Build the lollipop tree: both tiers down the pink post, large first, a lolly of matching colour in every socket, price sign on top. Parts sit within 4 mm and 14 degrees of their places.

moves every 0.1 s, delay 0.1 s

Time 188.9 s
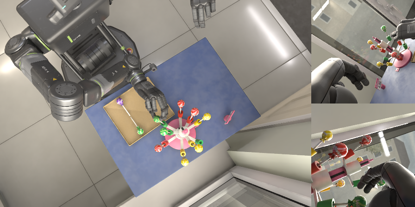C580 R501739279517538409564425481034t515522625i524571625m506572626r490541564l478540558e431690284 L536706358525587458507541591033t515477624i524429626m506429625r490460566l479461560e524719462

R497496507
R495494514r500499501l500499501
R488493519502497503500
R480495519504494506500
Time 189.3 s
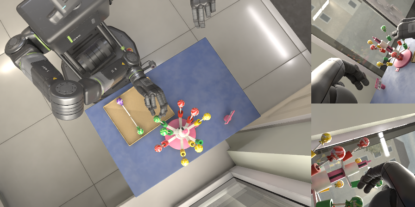C580 R499737284518539410565427482034t515522625i524571625m506572626r490540566l479539560e431689285 L536706358525587458507541591033t515477624i524429626m506429625r490460566l479461560e524719462

R474500510505491510500
R471506499506490512500e469485482
R472509491508489513500e460485478
R474509488508489514500e454487476
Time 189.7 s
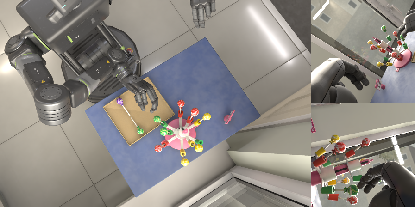C580 R488740285523550416578439486034t515522625i524571625m506572626r490540566l478539560e418683278 L536706358525587458507541591033t515477624i524429626m506429625r490460566l479461560e524718462

R477509484509490514500e450491477
R480507481509490514500e447493480
R484508479509490514500e447496482
R487509480509490514500e451498486
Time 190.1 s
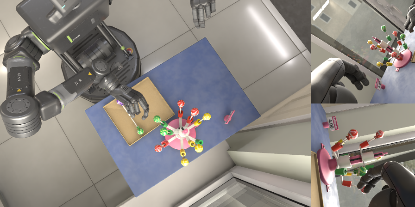C580 R480744278523564427590458492034t515522625i524571625m506572626r490540566l478539560e397680270 L536706358525587458507541591033t515477624i524429626m506429625r490460566l479461560e524718462

R492511481509490513500
R496512482509489513500e466507490
R499514484509489514500e474511490
R501515485509489513500e482514491
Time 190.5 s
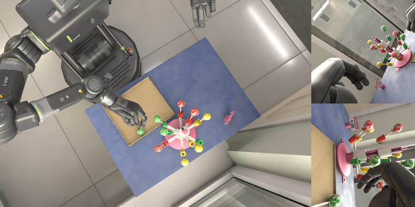C580 R478750271519577439597477502034t515522625i524571625m506572626r490540566l478539560e383683266 L536706358525587458507541591033t515477624i524429626m506429625r490460566l479461560e524718463

R503515487508490512500e489513492
R503512488507491511500e494510494
R501508491506493508500e496507496
R500505495504495505500e498506497
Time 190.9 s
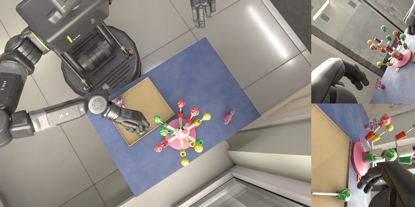C580 R479756267513585449599492512034t515522625i524571625m506572626r490540566l478539560e380687263 L536706358525587458507541591033t515477624i524429626m506429625r490460566l479461560e524718462

R499503498
hold
R499499500500500500500
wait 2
R502503500
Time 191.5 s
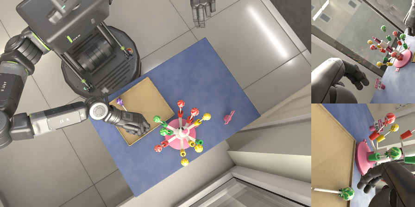C580 R480757266512586451599494514034t515522625i524571625m506572626r490540566l478539560e380688263 L536706358525587458507541591033t515477624i524429626m506429625r490460566l479461560e524719462

R505508500
R505512501
R504514501500501500500
R502513501
